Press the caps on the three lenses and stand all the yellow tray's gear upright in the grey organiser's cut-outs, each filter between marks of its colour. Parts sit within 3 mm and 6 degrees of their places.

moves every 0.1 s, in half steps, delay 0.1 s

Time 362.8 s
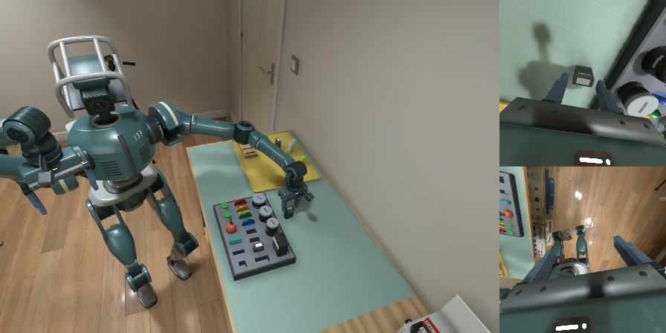C541 R391635370500600500427500432110e319605373 L548734449500600500410500457052e497674503

L500518500
hold
hold
hold
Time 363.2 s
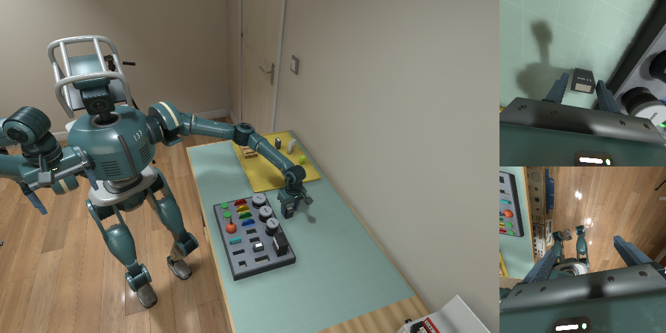C541 R391635370500600500427500432110e319605373 L548738449500600500410501457052e496675503

L500500500500500500480
hold
hold
hold
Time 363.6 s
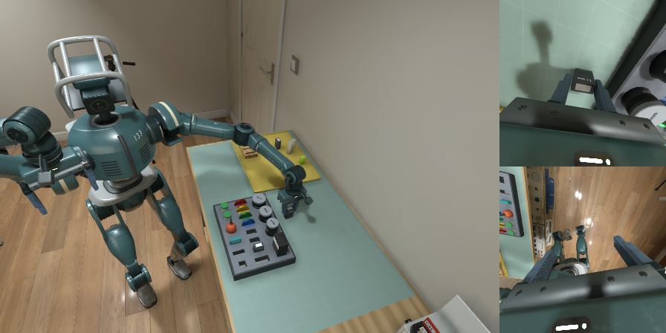C541 R391635370500600500427500432110e319605373 L548738449500600500410501457038e496675503

hold
L500500500500500500494
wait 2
L501484497
L498466497
L490438488
L477420479500502500500
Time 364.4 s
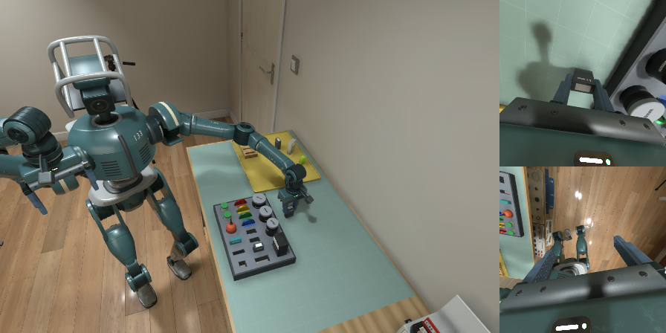C541 R391635370500600500427500432110e319605373 L548733449501600500410501457037e497673503

L465410463500504500500
L454418453501504502500
L444426441501506502500
L437438438500508500500
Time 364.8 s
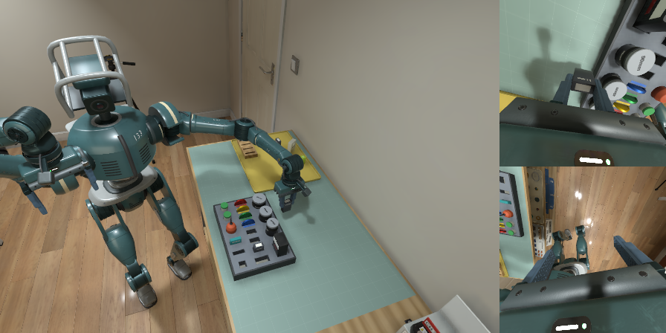C541 R391635370500600500427500432110e319605373 L540716441500600500409501459037e498667501

L432450434500508500500
L430462431500506500500
L427480426500508500500
L427500426500508500500
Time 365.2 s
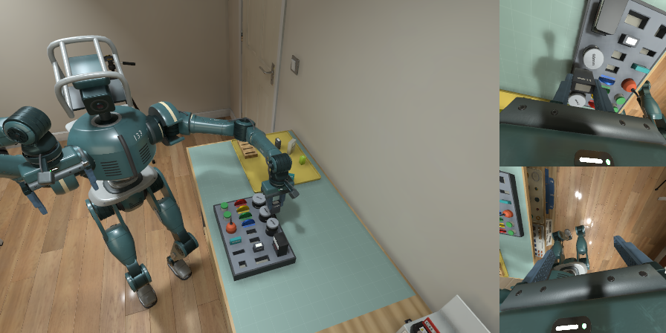C541 R391635370500600500427500432110e319605373 L526706426501600500407501464037e497665493

L431532432501508502500
L443560444
L461578461500504500500
L479578478
